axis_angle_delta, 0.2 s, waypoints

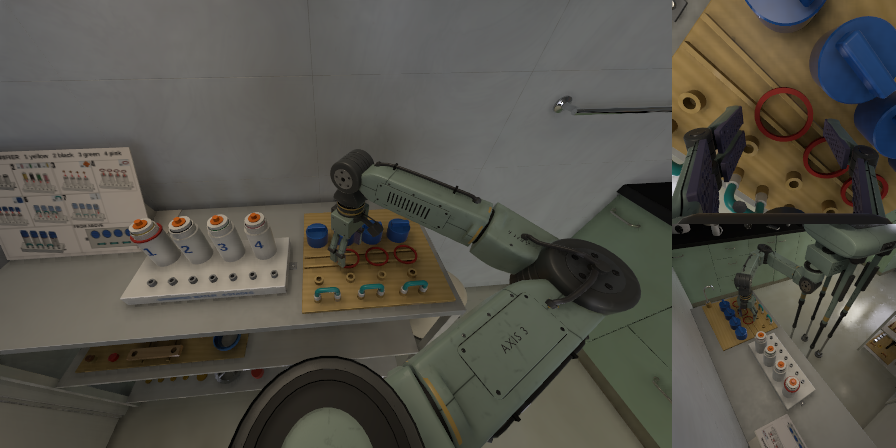R 622 -74 61, 0 0 -100, 71 -70 0, 78. Base. Head -5 45. Camera 237 -7 547, 71 -6 -71, -9 -100 0

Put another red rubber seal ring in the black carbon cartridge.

position: 0.0 0.1 -1.9; rotation: -0.10 -0.94 0.34 0.1
base: 0.0 0.0 0.0
